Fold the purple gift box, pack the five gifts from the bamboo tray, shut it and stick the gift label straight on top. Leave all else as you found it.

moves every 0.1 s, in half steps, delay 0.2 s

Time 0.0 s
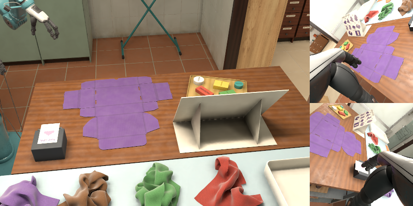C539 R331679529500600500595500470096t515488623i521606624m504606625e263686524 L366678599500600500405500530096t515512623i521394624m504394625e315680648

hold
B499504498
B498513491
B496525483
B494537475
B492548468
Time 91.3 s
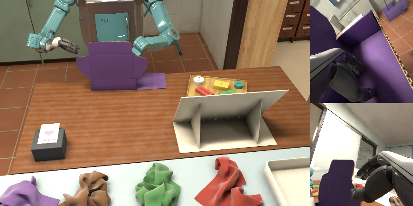C539 R403693591590543492528429436034t515522624i521571625m504572625e337728667 L455748606500600499592500539048t516484624i520421625m504421625e517719670

R512482479518520471500 Lt495510501
R516482479517520473500 Li500497501
R534486484514516478500 Lt494511499
R557492492509508487500 Lt494511499i501497500
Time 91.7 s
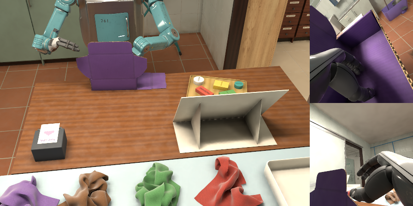C539 R405689586595526484505435425034t515522624i521571625m504572625e340732669 L455748606500600499592500539049t516484625i520420626m504420625e517719670

R576498498 Lt494511499
R581500501 Lt500503500i501500500
R564500501497502501500t500501500 Lt502492500i500506500m500503500
R532502499497500501500t500507499i500497500m500498500 Lt503483499i499511499m500505499
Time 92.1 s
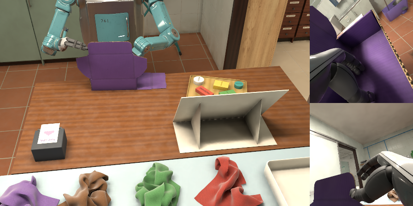C539 R419687586596521481498438422034t515522624i521572625m504572625e347733667 L455748606500600499592501539056t513491624i521419625m504420625e517719670

R510504499497500501500t500502500i500499500 Lt503478497i499514498m500506499
R499502497496500500500t500503500i500496500m500495500
R498502499495498502500t500503500i500496500m500495500 Lt502484498i500507499m500501500
R498502499495498502500m500495500 Lt501493500i500499501m500498501
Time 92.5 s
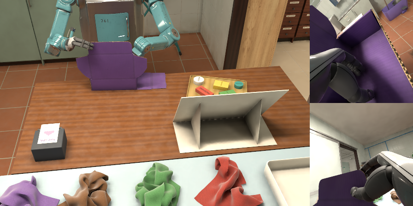C539 R423687586596521480498435424028t515526624i521569625m504569625e349734666 L456748606500600499592500539038t514481623i521429624m504426624e517719670

Rt500503500i500496500m500495500 Lt501502501i500496501m500496501
R501502498497500501500t500503500i500496500 Lt500505501i500494501
R500502500496498500500t500503500i500496500m500495500 Lt500506501i500493501m500496501
R500502500495498502500t500503500i500495500 Lt500507501
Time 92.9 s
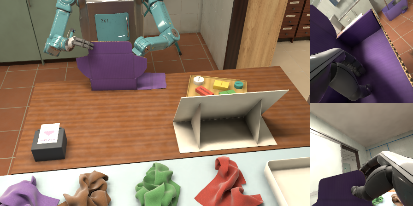C539 R423687587596521480499433426019t515530624i521565625m505563625e349733666 L456748606500600499592500539032t515475623i521430624m504426624e517719670

Rt500503500i500496500 Lt500508502m500496501
Rt500501500i500499500 Li500492502
Rt500508498i500495498m500497499 Lt500509502
Rt501514496i499491497m500495498
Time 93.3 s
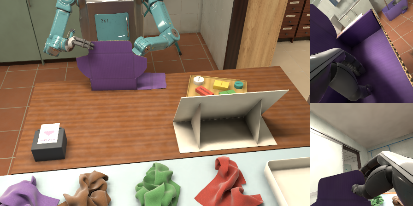C539 R423687587596521481501431427013t516532624i521561625m505559625e349733666 L456748606500600499592501539035t515476623i521428624m504424625e517719670

Rt501515495i499490497m500495498
Rt501515494i499489496m500496498 Lm500498500
Rt501516494i500487495m500497499 Lt500509501
Rt501517493i500485494m500497499
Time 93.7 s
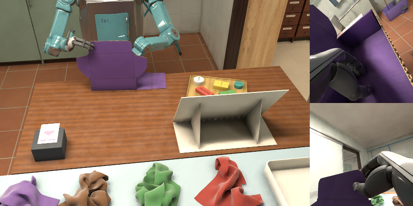C539 R423687587596521481501431427003t517538623i520559625m505554623e349733666 L456748606500600499592501539035t515476623i521429625m504422625e517719670

Rt500519491i499483492m500497498
Rt500522490i499482492m500497498
Rt500521490
Rt500522490i500480491m500497499
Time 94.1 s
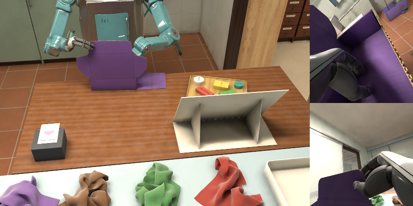C539 R423687587596521481501432427000t518540622i520558624m505551621e349733666 L456748606499600499592501538037t515477623i521429625m504421625e517719670

Rm500497500
R500498500498500499500
Rt496525488i492483492
hold
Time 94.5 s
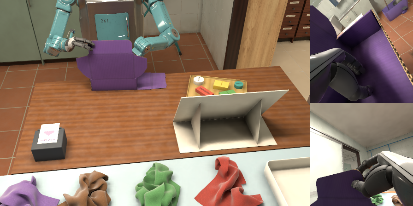C539 R423688587596521481501432427000t521538623i529555624m505547621e348734667 L456748606500600499592501539037t515477623i520429625m504421625e517719670

R499496497
Rt499525489i497479491m500497499
hold
R498500499497500501500
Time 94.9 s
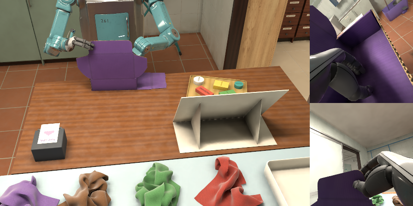C539 R423687587596521481500432427000t518540622i522557625m504548621e349733666 L456748606499600499592501539037t515477623i520429625m504421625e517719670

R500502509485496503500
R500504521472494505500
R500508525467492507500
R500510525464492508500t496525487
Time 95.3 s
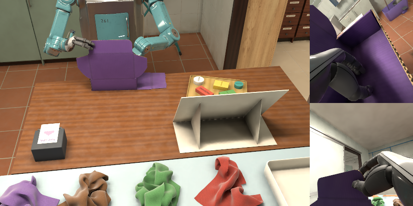C539 R423688589596521481503425434000t520540623i524557625m504546621e349734668 L456748606500600499592501539037t515477623i520429625m504421625e517719670

R500512521464492508500
R501514514464492508500
R501516510466492509500t495524488i495478489
R502516505466490509500
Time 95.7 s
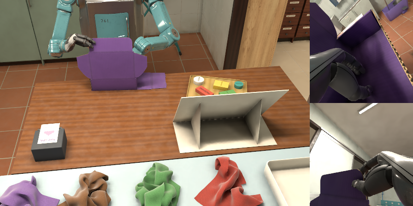C539 R423688594596520480509411455000t521541623i524558626m504546621e354738670 L456748606500600499592501539038t515477623i520429625m504421625e517719670

R502518505465490510500t493523489i495477489
R501520503465492510500
R501522503465492510500
R502522501466492509500t493522489m500498498
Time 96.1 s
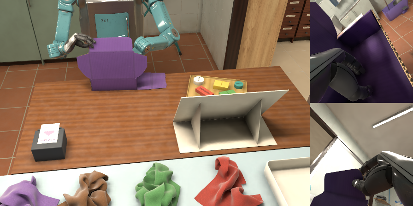C539 R423690596596520480516403479000t520541623i524559626m504546621e359738668 L456748606499600499592501539038t515477623i520428625m504421625e517719670

R502522501466492509500
R500520500465492510500
R501520498466492511500t494522489m501496497
R501520498466492511500
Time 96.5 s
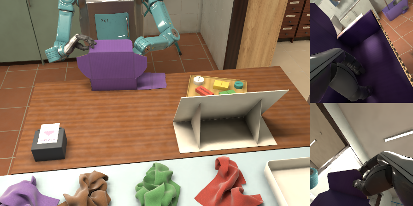C539 R423692597596519480520402505000t519541623i523558625m504547621e362736665 L456748606499600499592501539038t515477623i520428625m504421625e517719670

R500520500466492511500
R500520500469492510500t496517493i497483493m500496498
R499522497481496510500t498506498i499495498m500498499
R497522496492502510500t500500499i500501500m500501500
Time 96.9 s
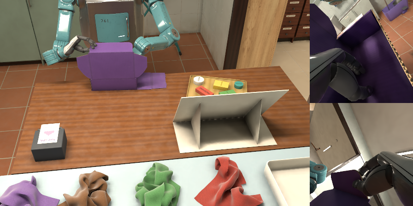C539 R423694598596519480525407529000t519540623i524557625m505548621e363733661 L456748606499600499592501539038t515477623i520428625m504421625e517719670

R497524496500504509500t500500499i500502500m500501500
R500524496503504506500i500499500m500499500
R500526496504502505500t500499500i500499499m500498498
R500528496507502504500t500496500i500502499m500500498
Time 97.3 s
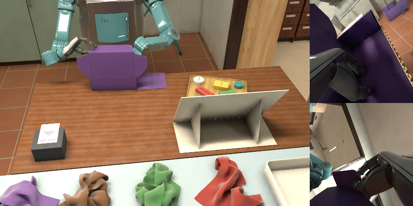C539 R422697598595522478529410532002t519540622i524561626m504553623e362733662 L456748606500600499592501539038t515478623i520429625m504421625e517719670

R502530496510502503500t499491501i499506499m500508499
R502530496511502501500t498494501i498504499m501506500
R502528496511500501500t497491502i497507500m501510501
R503526495511500501500t498493501i497505500m501507502
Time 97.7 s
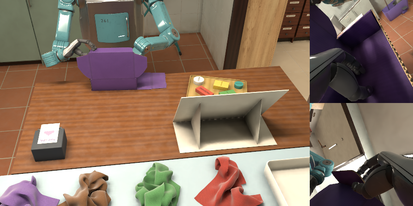C539 R421701597595523477529408527017t518533623i523567625m504563623e361735664 L456748606500600499592501539038t515478623i520429625m504421625e517719670

R503526495512502500500t498492501i497506500m501508502
R503526495514502499500m501505501
R506526494516502500500t499494500i498504499m501505500
R506524494516504500500t500495500i499503499m500502499
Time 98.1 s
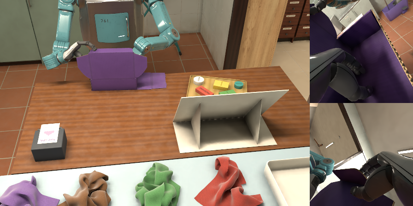C539 R421704597595523477528406521036t515525625i520576625m505576626e362736666 L456748606500600499592501539038t515478623i520429625m504421625e517719670

R506524494519504499500t500495500i500503499m500501499
R504524493522504498500t500495500i500502500m500499499
R504524493524504497500i500500501m500496499e492512518
R507524492529506498500i500498501m500493500e484512521
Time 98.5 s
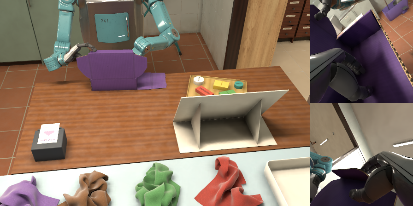C539 R421706596595523477525404509049t515519625i519582624m505584625e362738668 L456748606499600499592501539038t515478623i520429625m504421625e517719670

R508524490534508496500i501497501m499490500e486512522
R507524488538508493500i501496500m499487499
R509524484538508493500i501497500m499484498
R507522483537508495500i501497500m500483498
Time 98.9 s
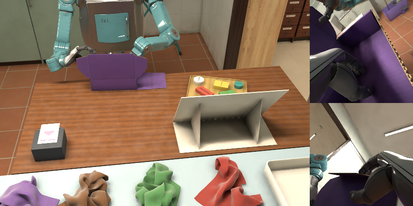C539 R421708595595523477520403488051t515517624i520580625m504587626e360741672 L456748606499600499592501539038t515478623i520428625m504421625e517719670

R503522481530506496500i501498500m500485497
R501524482523504496500m500488498
R499524481517504498500
R499524481516504500500
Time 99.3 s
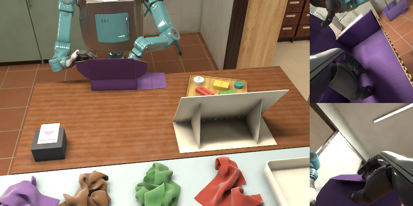C539 R422711592595523477515406468043t515517624i521577625m505573625e360742674 L456748606499600499592501539038t515478623i520428625m504421625e517719670

R501518487512502500500m499497499
R501506498504500500500m499499499
R502484533492498502500m499501500
R498462565484496505500m500502501
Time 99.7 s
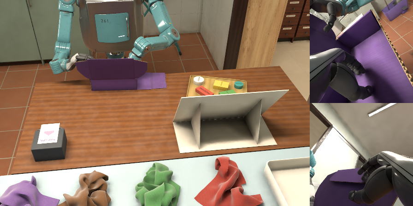C539 R422714590594524478514409462041t515517624i521577625m504569624e360742675 L456748606499600499592501539038t515478623i520428625m504421625e517719670

R476454564489496508500m500504501
R451458544501498507500m500505501
R422472521509500509500m500504501e420484517
R406486510512502511500m500503501e413476516
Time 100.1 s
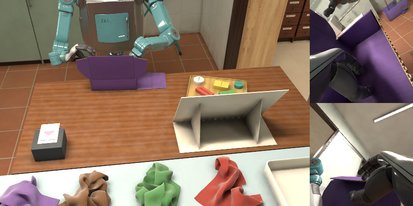C539 R417705601594527477519407468043t515517624i521577625m504574625e352743681 L456748606499600499592501539038t515478623i520429625m504421625e517719670

R396492502514502512500e418470517
R403492502513502509500m500501500e431470514
R439496499508502507500
R477500496
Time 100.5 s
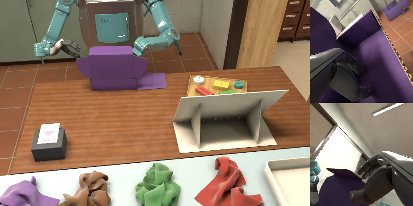C539 R398703603591535478525412461044t515517624i521577625m504576626e338739684 L456748606499600499592501539038t515478623i520429625m504421625e517719670

hold
hold
hold
hold
hold
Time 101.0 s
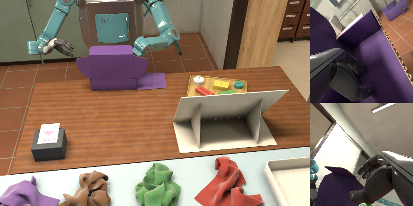C539 R393703603590538478526413459044t515517624i521577625m504576625e333736685 L456748606499600499592501539038t515478623i520429625m504421625e517719670

R503502499
R503504499
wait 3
R502510480516504500500t500497500i500503500m500503500
R501518464530508499500
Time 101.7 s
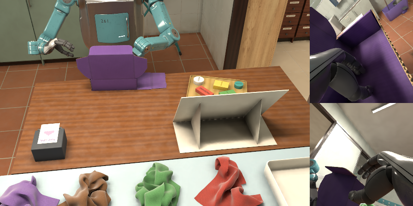C539 R393703603590538478526413459044t515517624i521577625m504576625e333737685 L456748606499600499592501539038t515478623i520429625m504421625e517719670

R501520457536510497500i500502500
R501522457536510497500
R501522457536510497500
R501522457536510497500
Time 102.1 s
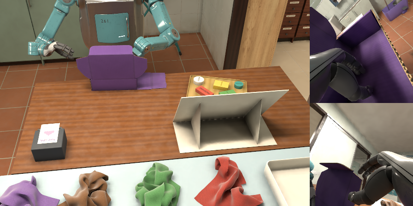C539 R394706597590540482522423441049t515515624i521579625m504579625e330733682 L456748606499600499592501539038t515478623i520429625m504421625e517719670

R500522459536510497500
R503522458536510497500
R503522458535510499500
R503522458535510499500
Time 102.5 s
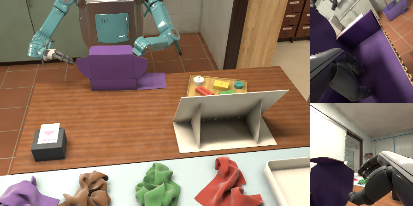C539 R394711589590542487516441421050t515515624i521579625m504579625e327728677 L456748606499600499592501539038t515478623i520429625m504421625e517719670

R500522459536510497500
R501522457536510497500
R501524457535510499500e499470468
R501524457535510499500
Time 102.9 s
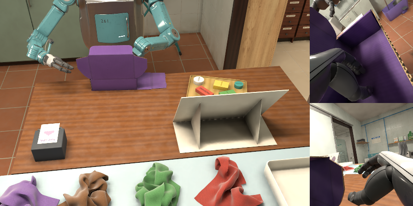C539 R394715582590543491511460409050t515515624i521579625m504579625e326724673 L456748606499600499592501539038t515478623i520429625m504421625e517719670

R503522458536510497500
R511522463533508498500
R538516477526506498500
R563510498516504500500
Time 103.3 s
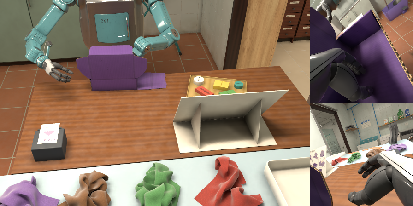C539 R395720572591542497503488401050t515515624i521579625m504579625e329718664 L456748606499600499592501539038t515478623i520429625m504421625e517719670

R558504527
R538502551
R527502563
R531502560t500502500m500499500
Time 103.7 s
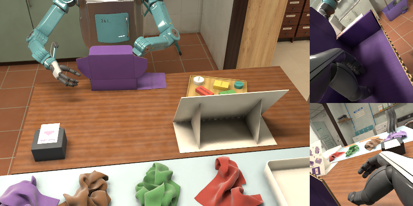C539 R405721574591542499500497400050t515515624i521579625m504579625e329718664 L456748606499600499592501539038t515478623i520429625m504421625e517719670

R545502547t500501500i500499500
R556502531t501502500i500497500m500497500
R555502516t502501500i500498500m500499500
R546502507t503503500i500494499m500497499
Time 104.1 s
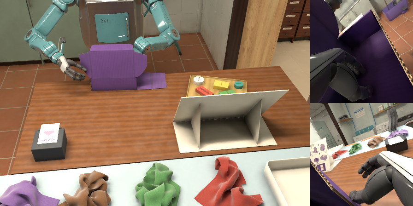C539 R412721585590543499500497400042t513521624i521579625m504579625e328721667 L456748606500600499592501539038t515478623i520429625m504421625e517719670

R537504504t503509499i500490499m500494499
R527504501t503513497i499487498m500492498
R521506500t503517495i499485497m500490498
R517504498t501509498i500490498m500492499
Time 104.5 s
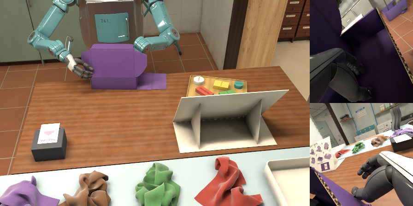C539 R419721587591542499501497400024t515533622i521570625m504573625e332723666 L456748606500600499592500538042t515482624i521429625m504421625e517719670

R515504497t500501500i500496499
R514502496t499495503i500501501m500498501
R514502496t500498502i500500501m500498501
R514502499t500501500i500498500m500497500
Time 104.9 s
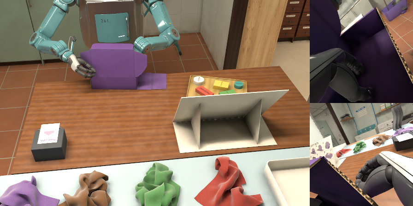C539 R422721587591542500501497400002t516544619i521559622m504564623e334724665 L456748606500600499592500538042t515481624i521429625m504421625e517719670

R514504499t501507498i500494499m500495499
R515504497t501504499
R515504497t501509497i500492498m500495499
R514504499t501503499i500496499m500497500
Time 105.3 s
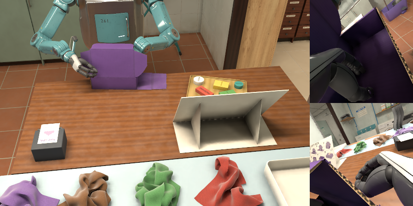C539 R424721587591542500501497400000t516546620i521557623m504561623e335724664 L456748606500600499592500538042t515481624i521429625m504421625e517719670

Rt500495502i500500501m500501501
Rt500485505i500503502m500502502
R505504498t500483505m500502502
R505504498t500484504
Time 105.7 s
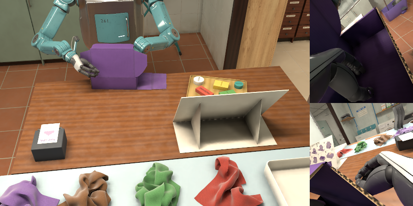C539 R425721587591542500501497400000t515545621i521557624m504558624e336724664 L456748606500600499592500538042t515481624i521429625m504421625e517719670

Rt501489502
hold
hold
R493502496t501496501i500502500m500502500
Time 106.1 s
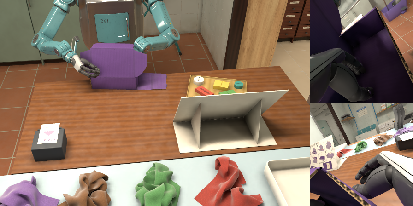C539 R426721587591542500501497400013t514531625i521559625m504560625e336725664 L456748606500600499592500538042t515481624i521429625m504421625e517719670

R481502494t501495500i500503500m500503500e482492504
R469504490t501490499i500509500m500508500e477488505
R465504485t500483498i500513500m500513500e477486505 L504518502i500493500
R454502475t500477498i500516500m500515500 L506484517t500505500i500492500m500499500
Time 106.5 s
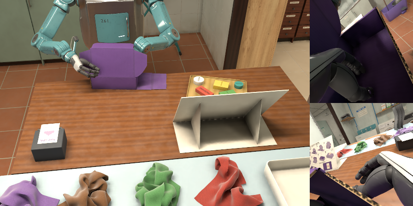C539 R423721586591542500501497400019t516528625i521562625m504562625e334723664 L456748606500600499592501538042t515481624i521428625m504421625e517719670

R441502470t499491500i500501500m500501500 L509444534t500508501i500490501m500497501
R419500478497500501500t499502500i500496500m500496500 L505408537t500507500i500493500m500496500
R407500495495496504500t499513501m500495500 L504400534500498500500t500496500i500504500m500503500
R431500510488488509500t499511500i500498500 L521416525498490504500t500488500i500511500m500510500
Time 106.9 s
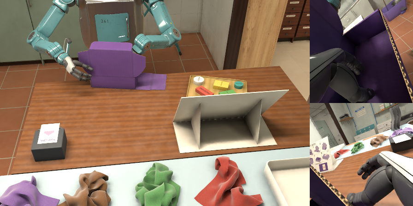C539 R415722582591542500501497400050t516510624i521575625m504575625e330720664 L457743610500600500592500539050t515486624i521420625m504420625e520718671

R470500522481482514500t500508500 L540438515496480507500t500487500i500512500m500512500
R496500528476478519500t500504500 L558466507494472511500t500489500i500512500m500512500
R503500531478476520500 L565484502492468511500t500498500i500503500m500501500
R503500531478476520500 L567494498492468511500t501488497i499509498m500504499
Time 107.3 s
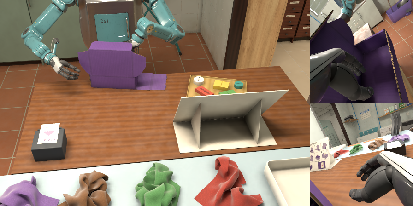C539 R401722585587549503510487401031t515523624i521569625m504570625e322716669 L462725615497600497588504548033t515477624i521429625m504429625e528714673

R503500531476478519500 L567494498492468511500t500498500i500503500m500504500
R503500531476478519500 L567494498492466511500t500498500
R503500531479476518500 L566496495490466510500t500495499i500504499m500502499
R503500531479476518500 L564498492491466509500t500501501i500499500m500501500
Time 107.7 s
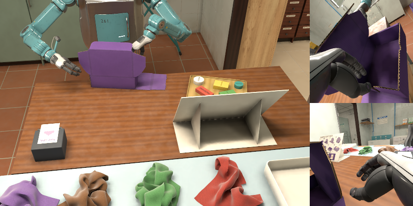C539 R401722591578562507529473408030t516524625i521569625m504570625e320715670 L476723615491599489574515566020t516470623i521436625m504434625e538716684

R505500532478476520500 L558502486491466509500t500495499i500504499m500502499
R505500532478476520500 L551508478492466507500t501489497i500508498m500505499
R503500531476478519500 L545516468490466506500t500502501i500498501m500500501
R503500531477478517500 L534524455491466504500m500498501
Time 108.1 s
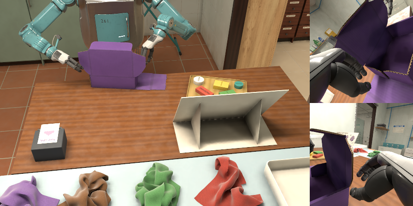C539 R402722598567574508548465420030t516524625i521569625m504570625e319714671 L489722612488597479554524581015t515467623i521439624m504437624e543719693

R505500532479476518500 L527530446489464503500t499508502
R505500532478476520500 L523534442490464501500
R504502534478476520500 L521536441490464501500
R504500534478478520500 L519536440490464501500
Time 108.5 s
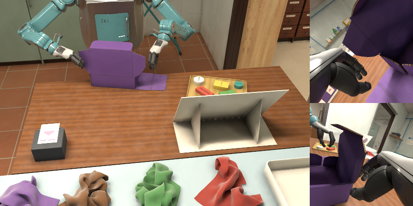C539 R402722605556583505565460436030t516524625i521569625m504570625e317712671 L496727602491595470531531590019t515470624i521436626m504436625e539723693

R504500534477478517500 L520536438490464501500
R505500532477476517500 L520536438490466501500
R508502532478476520500 L517534443491468500500
R524502527483478523500 L509522464494478499500
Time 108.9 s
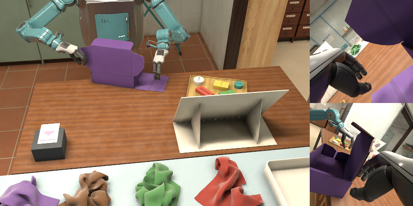C539 R403723612543590498580461454030t516524625i521569625m504570625e315710672 L501735589498593463507538592020t515470624i521436626m504436625e530729690

R544504520488480526500 L501508485
R575504505495482529500
R599504490502486533500
R613506482507490533500 L500502500
